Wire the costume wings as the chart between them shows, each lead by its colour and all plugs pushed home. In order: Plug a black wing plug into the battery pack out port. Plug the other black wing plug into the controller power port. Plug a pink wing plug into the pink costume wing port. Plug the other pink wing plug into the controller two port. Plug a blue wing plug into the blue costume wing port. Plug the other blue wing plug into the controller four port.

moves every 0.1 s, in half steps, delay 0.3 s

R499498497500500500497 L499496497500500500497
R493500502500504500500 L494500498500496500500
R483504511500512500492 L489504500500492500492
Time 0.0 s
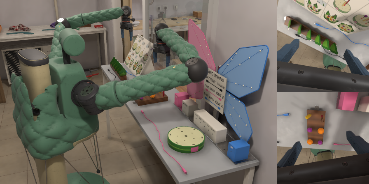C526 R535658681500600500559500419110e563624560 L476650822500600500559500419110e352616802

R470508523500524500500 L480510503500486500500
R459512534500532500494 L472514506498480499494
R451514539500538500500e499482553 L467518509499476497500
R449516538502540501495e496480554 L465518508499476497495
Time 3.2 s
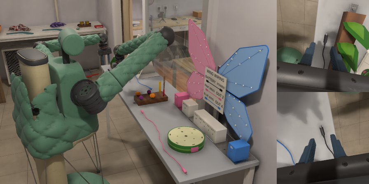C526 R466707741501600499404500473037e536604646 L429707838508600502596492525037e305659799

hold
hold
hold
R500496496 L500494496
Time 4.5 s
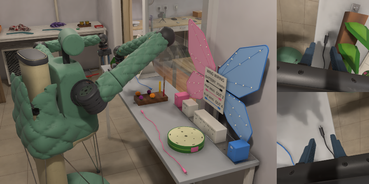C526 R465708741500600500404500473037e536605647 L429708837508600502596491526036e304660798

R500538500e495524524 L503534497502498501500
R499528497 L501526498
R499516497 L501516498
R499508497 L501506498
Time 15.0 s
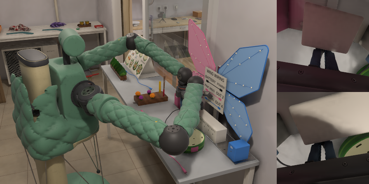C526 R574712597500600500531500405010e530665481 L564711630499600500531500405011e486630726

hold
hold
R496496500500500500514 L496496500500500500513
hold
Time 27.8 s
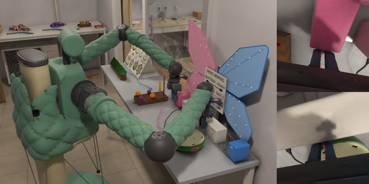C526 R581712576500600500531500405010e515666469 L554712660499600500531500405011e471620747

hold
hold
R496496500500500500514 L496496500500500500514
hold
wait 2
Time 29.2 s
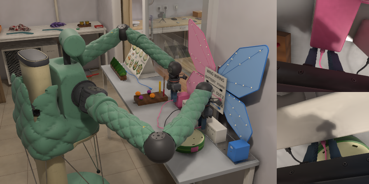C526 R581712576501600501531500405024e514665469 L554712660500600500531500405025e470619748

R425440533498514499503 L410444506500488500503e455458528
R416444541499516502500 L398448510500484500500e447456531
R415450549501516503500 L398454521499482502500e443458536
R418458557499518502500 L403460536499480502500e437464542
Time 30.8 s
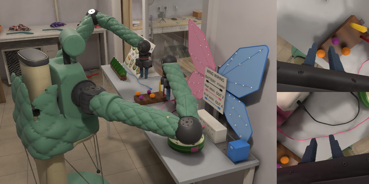C526 R540689623500600500483500401030e547668501 L506689706499600501578501437028e416598782

R466496583502520501500 L466492607502472501500e430520533
R465494585502522501500 L466492607502470501500e433520530
R468494584500522500500e538488602 L466492605502472501500e437522525
R468496584500520500500e531470598 L466492605501472503500e439524524
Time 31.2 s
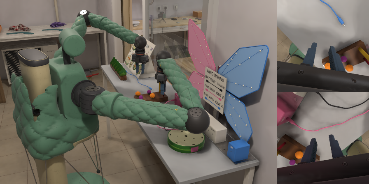C526 R534689641500600500469500405030e559669521 L500688728498600501589502455031e398600790

R468496584500520500500e527472598 L466492607501472503500e440524522
R466494583501520498500e524484599 L466492605502472501500e446522518
R466496583503522499500e520494604 L466492607502472501500e447524516
R468496584502522501500e516494605 L468492606501472503500e452544524
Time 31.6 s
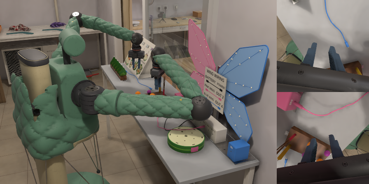C526 R527688659500600500454500411030e567665542 L493686750496600500597504474031e382604796

R468494584502522501503 L466492607501472503500e454558530
R468496584500520500500 L466494605502472501500e459548523
R467496581500520500500 L467492603502472501500e463530512
R467496580502520501500 L470490602502472501500e471540515
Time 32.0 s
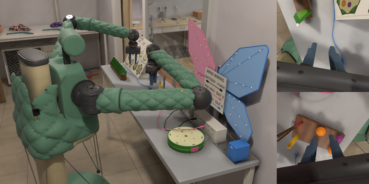C526 R521688676500600500441500419030e571661563 L487685773495600500600505494031e369610800

R471498581503522499500 L470492602501470503500e476552519
R474500584501522498500 L469498604499472502500e480540514
R479510588500522500500 L470510602499472502500
R489522590502522501500 L474522595501474503500
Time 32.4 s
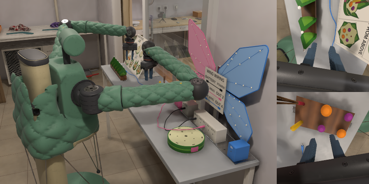C526 R514687694500600500430500429033e572659583 L480684795495600499599505515031e358619804

R504538589502522501500 L481542583501476503500
R520552587503520499500 L487560568502480501500
R531560576503518499503 L491568550502486501500
R533560564503514499500 L495566535501490503500
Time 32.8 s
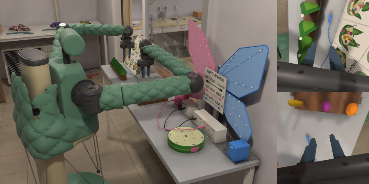C526 R511691713500600499419499441033e570658602 L474688816493600497594507534031e352626806

R530550550502510501500 L499556525502492501500
R522540536500508500500 L500542517500494500500
R515524523501506498500 L498526510500496500500
L499510504
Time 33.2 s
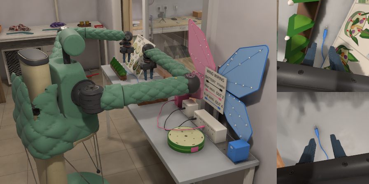C526 R517703729500600500412500452036e568664614 L473703827492600496590509543031e352633808

hold
hold
hold
R501498498
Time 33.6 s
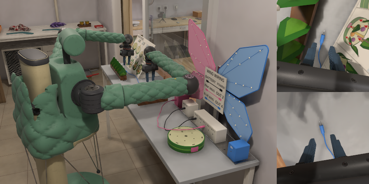C526 R520708733500600500411500455036e567666618 L473708829492600496589509545031e353635809

hold
R501498496 L500496494
R502498494
hold
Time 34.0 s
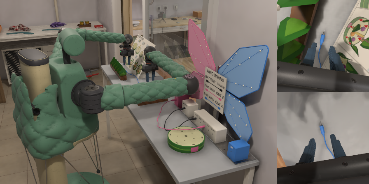C526 R520708733500600500411500455036e567667618 L473708829492600496589509545031e353635809

hold
hold
Re498488506
Re497458501
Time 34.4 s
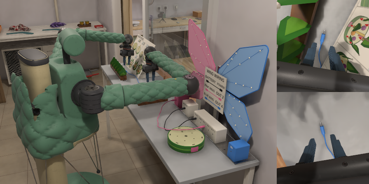C526 R520708733500600500411500454036e567667617 L473708829492600496589509545031e353635809

Re496440500 Le516500502
Re496438500
Re492436503
Re490438505
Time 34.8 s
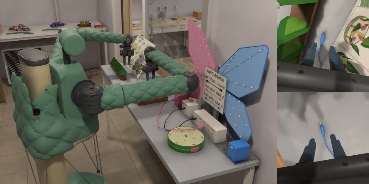C526 R520708733501600500411500454036e567662617 L473708829492600496589509545031e353636809

Re487436506
Re486440508 L501494498
Re484440509
Re481438510
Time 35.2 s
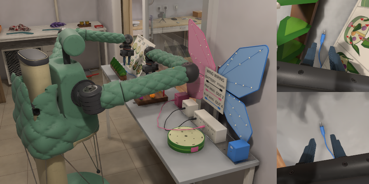C526 R520708733501600500411500454036e566648616 L473708829492600496589509545031e353635808

Re483452511
hold
hold
hold
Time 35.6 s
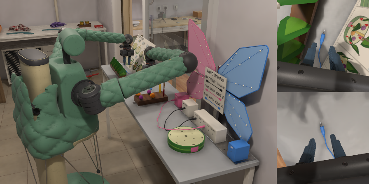C526 R520708733500600500411500455036e563633616 L473708829492600496589509545031e353635809

R501510496502500501492 L499508497500500500495
R500526496 L497524497
R500540496 L497540497e514532509
R499546497 L496544499e513544511
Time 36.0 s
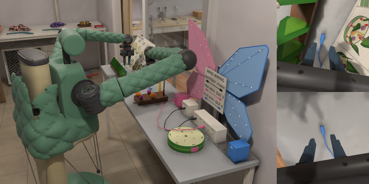C526 R520708733500600500411500454036e561629616 L473708829492600496589509545031e353635809

R501546498 L496544499
R499538497 L497536497
R500526496 L498522495
R500518496 L498516495
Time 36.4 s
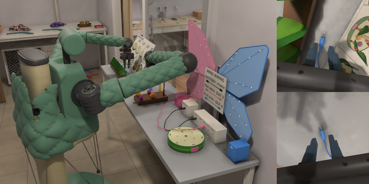C526 R520717733500600500411500455028e563633616 L472717829492600496589509545026e353640810

R499508497
L499500497
hold
R501498498500500500472 L499496497502500501475
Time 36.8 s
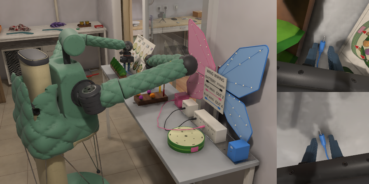C526 R520723733500600501411500454028e563637617 L472722828492600496589509545026e353644810

hold
hold
hold
R499496497
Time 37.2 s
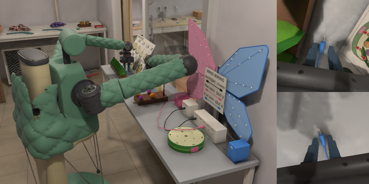C526 R520723733500600500411500454013e563637617 L472723828492600496589509545024e353644810

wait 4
R499496497 L499494497
hold
hold
hold
R499474497e495490507 L501474498
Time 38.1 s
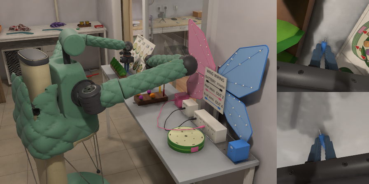C526 R520723733500600500411500454010e563637617 L472722828492600496589509545011e353644810

R500448496 L503448499
R497414492 L506414496
R493398485500496500500 L509398488501502498500e515470495
R483390472499492502500 L510390474501508496500e511464494
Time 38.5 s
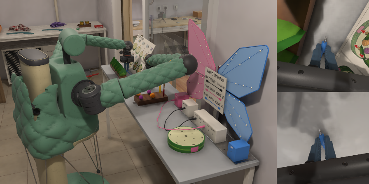C526 R520720733500600500411500454010e563636617 L472720829492600496589509545011e353643810

R476398457499486502500 L509394459501512496500e507464492
R470406444500482500500 L508406445502514494500
R469412437500480500500 L509412437502516494500
R474418428500478500500e498472448 L512420425502520494500
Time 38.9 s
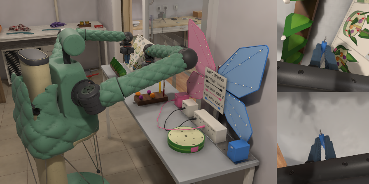C526 R518700729500600500413500451010e562627612 L474699825494600497591506542011e352637809

R484430419497476501500e502478439 L516430414502522494500
R496444409497474501500 L523442402500522496500
R508462407497474501500 L527458397499522497500e536472495
R519476405500474500500 L530474389500522500500e547472494
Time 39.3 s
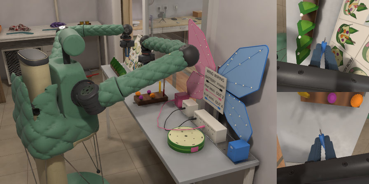C526 R513685718500600501420501440010e561619601 L476684814498600499595503532011e351632807

R526486403500474500500 L530484389500522500500e549476495
R529492402500474500500 L530490389498522499500e555480495
R531496403498474499500 L530494389498522499500e560480495
R531496407498474499500 L529494391500522500500e562478494
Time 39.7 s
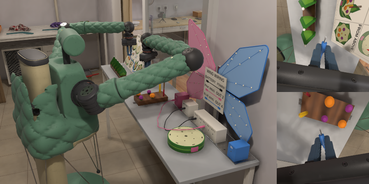C526 R514676696500600501434500425010e562618582 L482675790500600501599500515011e356625806

R532496405499474502500 L530496389500522500500e572478491
R532498405499476502500 L530494389498522499500e571478489
R532498405500476500500 L530494389498522499500e574476486
R532496405498474499500 L529494391500522500500e579476483
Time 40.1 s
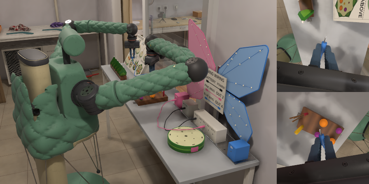C526 R520675679500600500448500415010e563623561 L487675771500600500600500501011e366620804

R530496404498474499500 L529494391500522500500e583478480
R530496404498476499500 L529496391498522499500e586480477
R529496406500476500500 L529496391498522499500e587480473
R531496407500474500500 L530496389500522500500e591480470
